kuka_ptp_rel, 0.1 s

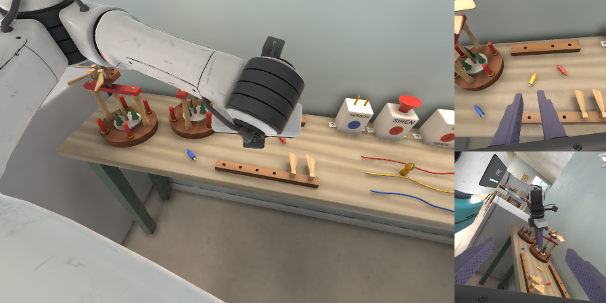R joints -6 51 34 108 -38 94 -85, 327 -279 264, 8 99 -7, 90 -4 43, 128. L joints 100 28 -94 125 -120 102 112, 473 126 152, 61 21 -76, 32 -95 0, 26. Torso joints 261. Base. Head 24 49. Camera 141 32 468, 60 27 -75, 41 -91 0

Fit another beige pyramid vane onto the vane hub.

R: PTP_REL {A1 0.00, A2 0.02, A3 0.04, A4 0.05, A5 0.03, A6 -0.02, A7 0.06}
L: PTP_REL {A1 -0.96, A2 -3.90, A3 -1.11, A4 -2.53, A5 -1.12, A6 -0.55, A7 0.89}
